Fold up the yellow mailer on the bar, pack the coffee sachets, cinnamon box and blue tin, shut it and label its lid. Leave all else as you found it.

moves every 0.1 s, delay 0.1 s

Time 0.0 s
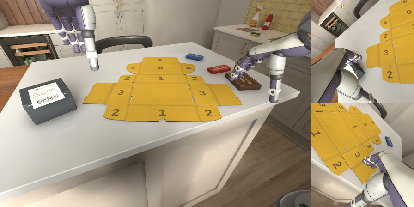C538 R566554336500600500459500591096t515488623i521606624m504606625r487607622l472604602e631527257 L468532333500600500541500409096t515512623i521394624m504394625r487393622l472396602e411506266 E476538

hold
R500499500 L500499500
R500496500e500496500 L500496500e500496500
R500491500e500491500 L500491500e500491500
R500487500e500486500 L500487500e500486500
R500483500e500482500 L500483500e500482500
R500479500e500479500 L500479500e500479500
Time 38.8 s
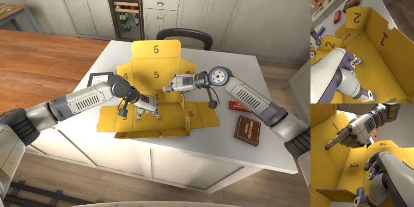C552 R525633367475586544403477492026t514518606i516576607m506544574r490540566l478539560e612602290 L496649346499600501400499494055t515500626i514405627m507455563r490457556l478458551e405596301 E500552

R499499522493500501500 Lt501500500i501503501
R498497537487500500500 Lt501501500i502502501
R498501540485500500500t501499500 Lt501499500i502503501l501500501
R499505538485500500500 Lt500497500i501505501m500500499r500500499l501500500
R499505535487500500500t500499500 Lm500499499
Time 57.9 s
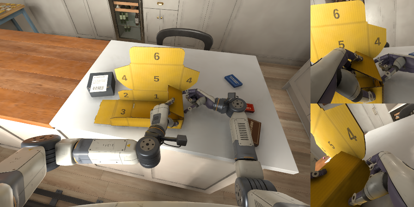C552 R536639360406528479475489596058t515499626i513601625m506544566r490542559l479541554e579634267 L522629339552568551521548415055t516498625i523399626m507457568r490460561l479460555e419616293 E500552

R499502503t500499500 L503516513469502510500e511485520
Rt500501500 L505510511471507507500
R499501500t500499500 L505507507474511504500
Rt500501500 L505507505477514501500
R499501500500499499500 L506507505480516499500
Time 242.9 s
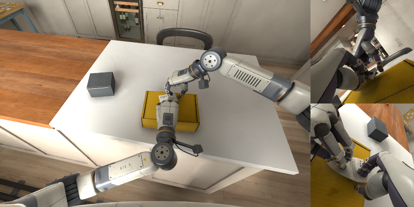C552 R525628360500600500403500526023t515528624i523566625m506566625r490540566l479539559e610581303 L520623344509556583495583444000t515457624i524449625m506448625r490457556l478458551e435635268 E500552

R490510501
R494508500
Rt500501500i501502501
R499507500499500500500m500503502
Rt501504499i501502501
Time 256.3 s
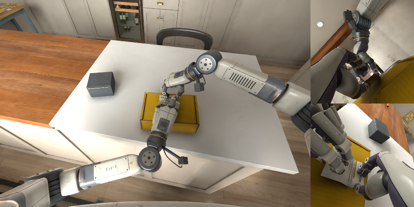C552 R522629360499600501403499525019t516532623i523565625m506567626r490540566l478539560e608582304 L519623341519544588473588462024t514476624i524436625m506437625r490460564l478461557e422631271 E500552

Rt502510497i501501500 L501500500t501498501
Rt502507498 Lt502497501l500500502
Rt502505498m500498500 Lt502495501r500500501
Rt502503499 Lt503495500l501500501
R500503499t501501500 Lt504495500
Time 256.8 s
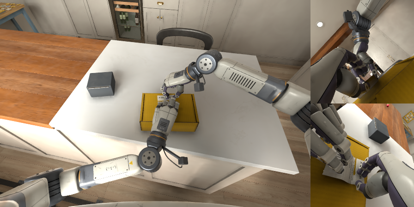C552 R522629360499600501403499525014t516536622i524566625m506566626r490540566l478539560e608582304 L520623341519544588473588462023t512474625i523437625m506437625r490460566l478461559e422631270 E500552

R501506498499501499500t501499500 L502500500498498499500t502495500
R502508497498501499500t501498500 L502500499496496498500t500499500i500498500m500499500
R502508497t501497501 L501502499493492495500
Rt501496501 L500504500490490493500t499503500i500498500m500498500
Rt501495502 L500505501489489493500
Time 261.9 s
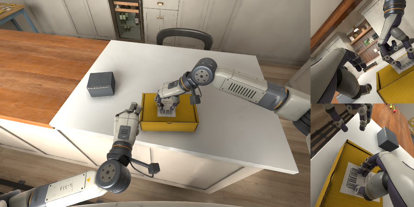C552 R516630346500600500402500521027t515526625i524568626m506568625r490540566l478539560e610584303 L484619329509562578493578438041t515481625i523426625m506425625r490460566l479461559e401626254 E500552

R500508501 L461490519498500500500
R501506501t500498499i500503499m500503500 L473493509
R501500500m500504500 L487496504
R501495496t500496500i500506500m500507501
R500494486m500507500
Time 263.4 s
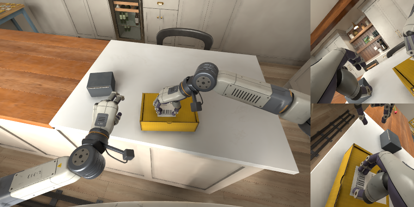C552 R516629339500600500402500520040t515519624i524574625m506574625r490540566l478539560e612583300 L470615335510564576493577436046t514484625i523423625m506422625r490460566l479461559e385611254 E500552

R536473495501504505500t500496500i500504500m500505500
R550479492502505507500i500503500
R557487492502505508500t500495500i500505500m500504499
R560491493502506508500m500502500
R559492494502506508500t500495500i500505500m500504500
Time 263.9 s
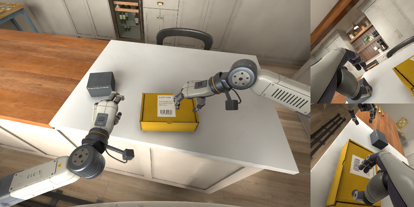C552 R537619337490599503405489528052t515514624i524581625m506581625r490540566l478539560e628577285 L470615335510564576493577437046t514484625i523423625m506422625r490460566l479461559e384611254 E500552

R558492493503506508500i500503500
R554492493502505508500t500496500i500503500m500504500
R545493494502504506500m500502500
R532495496501503505500
R516498499
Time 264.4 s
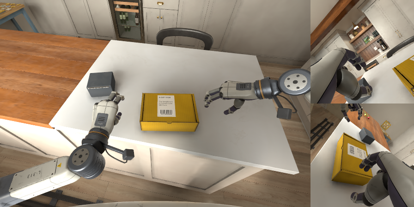C552 R563615334478597509410476536062t515508624i524585625m506585625r490540566l478539560e642568259 L470615335510564576493577437046t514484625i523423625m506422625r490460566l479461559e384611254 E500552

hold
hold
hold
hold
hold
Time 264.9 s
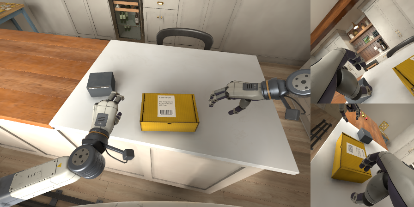C552 R565614334476597509410474536062t515508624i524585625m506585625r490540566l478539560e643566255 L470615335510564576493577436046t514484625i523423625m506422625r490460566l479461559e385611254 E500552

L500500499
L500500499
hold
hold
hold
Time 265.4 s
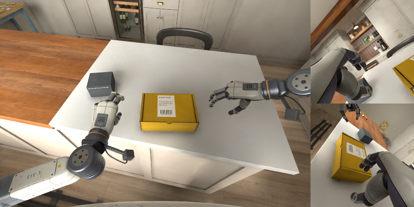C552 R565615334476597509410474536062t515508624i524585625m506585625r490540566l478539560e643566255 L470615334510564576493577436046t514484625i523423625m506422625r490460566l479461559e385611254 E500552

hold
hold
hold
hold
hold
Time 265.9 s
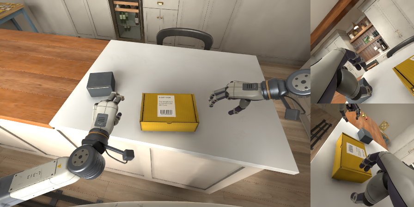C552 R565614334476597509410474536062t515508624i524585625m506585625r490540566l478539560e643566255 L470615334510564576493577436046t514484625i523423625m506422625r490460566l479461559e384611254 E500552

done
